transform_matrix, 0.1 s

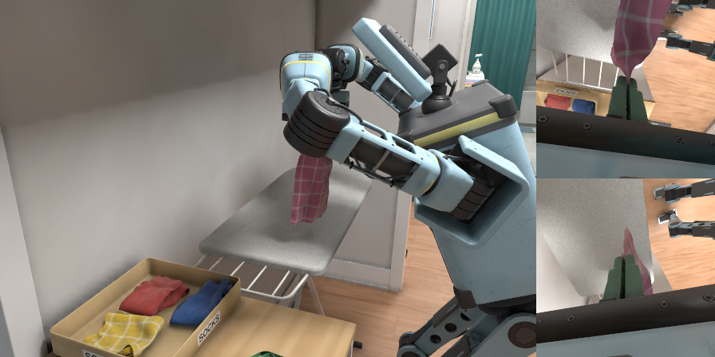R 394 -124 1172, -1 0 -100, -100 8 1, 2. L 415 95 1174, 0 -1 -100, -100 9 -1, 2. Base. Camera 179 1155 1466, 29 -90 -33, -95 -30 -1
right matrix: -0.081 -0.997 -0.014 0.394 -0.997 0.081 0.000 -0.124 0.002 0.014 -1.000 1.172; gripper: 0.002
left matrix: -0.094 -0.996 0.005 0.415 -0.996 0.094 -0.007 0.095 0.006 -0.005 -1.000 1.174; gripper: 0.002
base: 0.000 0.000 0.000

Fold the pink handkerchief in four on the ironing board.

right matrix: -0.086 -0.996 -0.010 0.396 -0.996 0.086 0.000 -0.124 0.001 0.010 -1.000 1.172; gripper: 0.005
left matrix: -0.094 -0.996 0.009 0.417 -0.996 0.094 -0.006 0.095 0.005 -0.010 -1.000 1.174; gripper: 0.000
